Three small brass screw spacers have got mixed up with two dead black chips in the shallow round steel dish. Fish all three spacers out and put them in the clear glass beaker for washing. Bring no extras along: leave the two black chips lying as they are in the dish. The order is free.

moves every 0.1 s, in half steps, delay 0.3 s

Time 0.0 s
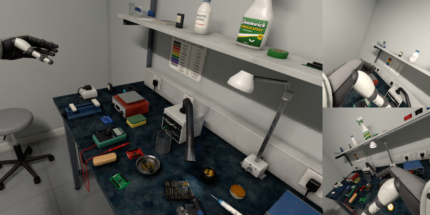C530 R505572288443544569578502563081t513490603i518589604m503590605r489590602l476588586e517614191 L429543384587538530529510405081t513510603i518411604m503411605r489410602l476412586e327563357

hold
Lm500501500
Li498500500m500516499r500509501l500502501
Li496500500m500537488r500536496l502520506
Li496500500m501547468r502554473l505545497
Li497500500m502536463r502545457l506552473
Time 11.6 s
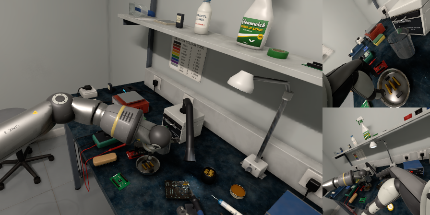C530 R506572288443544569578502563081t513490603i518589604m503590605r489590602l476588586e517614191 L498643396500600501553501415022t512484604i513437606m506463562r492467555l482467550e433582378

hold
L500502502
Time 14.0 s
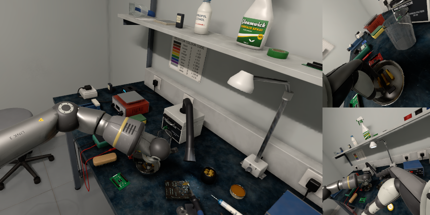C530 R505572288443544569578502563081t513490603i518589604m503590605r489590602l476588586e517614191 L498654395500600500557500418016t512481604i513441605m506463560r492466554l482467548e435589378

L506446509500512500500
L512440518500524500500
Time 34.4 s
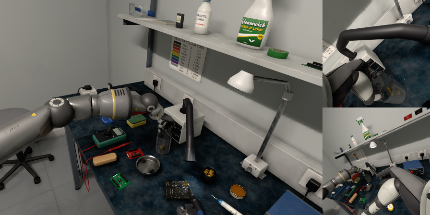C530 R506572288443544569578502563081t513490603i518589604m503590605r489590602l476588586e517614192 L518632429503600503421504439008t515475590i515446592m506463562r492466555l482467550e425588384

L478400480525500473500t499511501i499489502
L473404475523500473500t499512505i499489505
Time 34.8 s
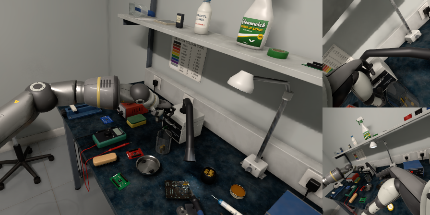C530 R506572288443544569578502563081t513490603i518589604m503590605r489590602l476588586e517614191 L515611427522595521424530442027t513487591i513433592m506463562r492466555l482467550e410577388

L477462478512500488500t502512508i500492508
L485478487509500492500t502510504i500490503
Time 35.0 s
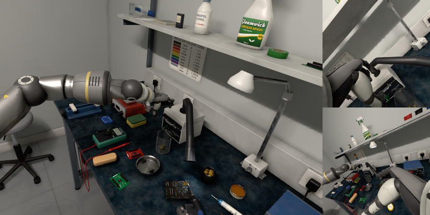C530 R505572288443544569578502563081t513490603i518589604m503590605r489590602l476588586e517614191 L512602424531591528428541445038t513495596i513425597m506463562r492466555l482467550e403574389

L493490493t500507500
Lt498504499i500495499
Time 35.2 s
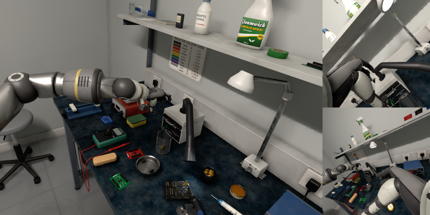C530 R505572288443544569578502563081t513490603i518589604m503590605r489590602l476588586e517614191 L509597422535588533430548447049t513503603i513419604m506463562r492466555l482467550e398574389

hold
hold
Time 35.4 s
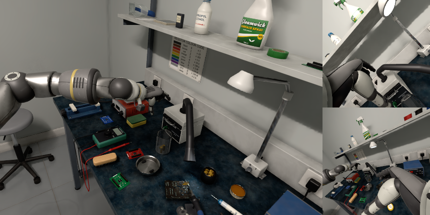C530 R505572288443544569578502563081t513490603i518589604m503590605r489590602l476588586e517614191 L508596421537586534431550448058t514508604i513413604m506463562r492466555l482467550e396574390

Lt500501500
hold
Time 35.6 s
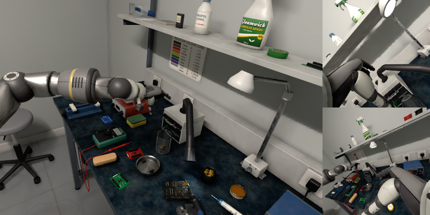C530 R505572288443544569578502563081t513490603i518589604m503590605r489590602l476588586e517614191 L508596421537587534431550448060t513510603i512411604m506463562r492466555l482467550e396574390

hold
hold
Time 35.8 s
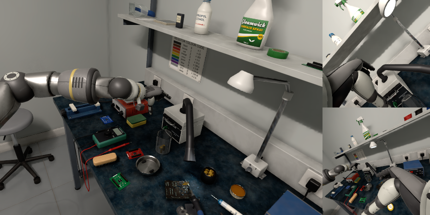C530 R505572288443544569578502563081t513490603i518589604m503590605r489590602l476588586e517614191 L508596421537587534431550448061t512510603i512411604m506463562r492466555l482467550e396574390

hold
hold
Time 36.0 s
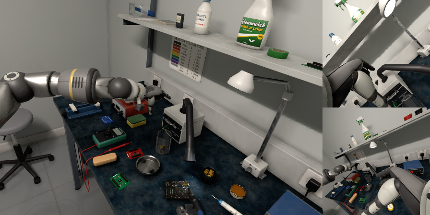C530 R505572288443544569578502563081t513490603i518589604m503590605r489590602l476588586e517614191 L508596421537587534431550448061t513511603i512411604m506463562r492466555l482467550e396574390

hold
hold
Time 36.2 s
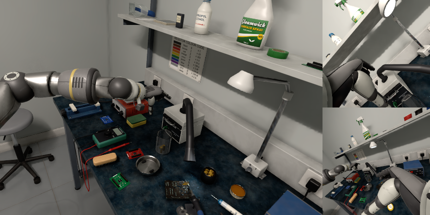C530 R505572288443544569578502563081t513490603i518589604m503590605r489590602l476588586e517614191 L508596421537587534431550448061t513511603i512411604m506463562r492466555l482467550e396574390

hold
hold
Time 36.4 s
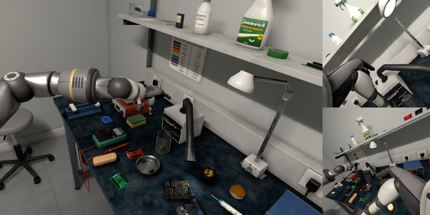C530 R505572288443544569578502563081t513490603i518589604m503590605r489590602l476588586e517614191 L508596421537587534431550448061t513511603i512411604m506463562r492466555l482467550e396574390

hold
hold
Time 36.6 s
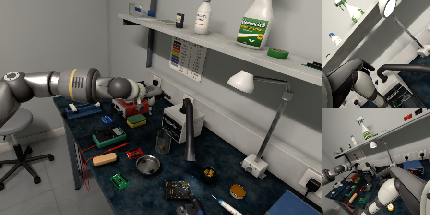C530 R505572288443544569578502563081t513490603i518589604m503590605r489590602l476588586e517614191 L508596421537587534431550448061t513511603i512411604m506463562r492466555l482467550e396574390

hold
hold
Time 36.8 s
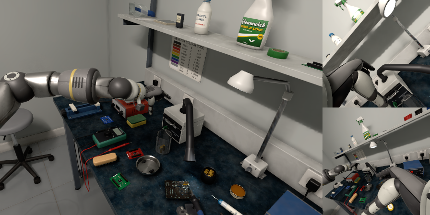C530 R505572288443544569578502563081t513490603i518589604m503590605r489590602l476588586e517614191 L508596421537587534431550448061t513511603i512411604m506463562r492466555l482467550e396574390

hold
hold
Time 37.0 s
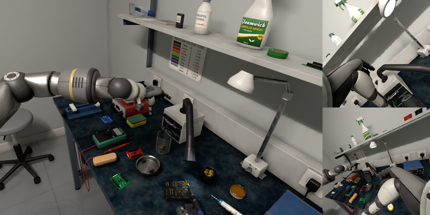C530 R505572288443544569578502563081t513490603i518589604m503590605r489590602l476588586e517614191 L508596421537587534431550448061t513511603i512411604m506463562r492466555l482467550e396574390

done
